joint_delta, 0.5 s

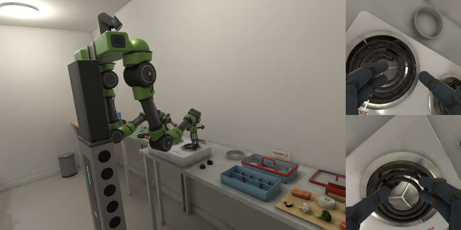R joints -11 9 102 29 -82 134, 534 -78 960, 1 0 -100, -50 -87 -1, 42, tips 0 -28 144, 12 31 145, -12 31 146. L joints 0 -7 123 43 -74 108, 518 141 1024, 46 -8 -88, 33 -91 26, 46, tips 0 32 146, 12 -31 146, -12 -31 146. Torso joints 722. Base. Camera -402 -1064 1429, 60 78 -18, 78 -62 -9

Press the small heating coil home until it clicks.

R500509540498454527480t500505499i500494500m500493499 L500499505500497502501t500500499i500500500m500500500 T499 B500500500
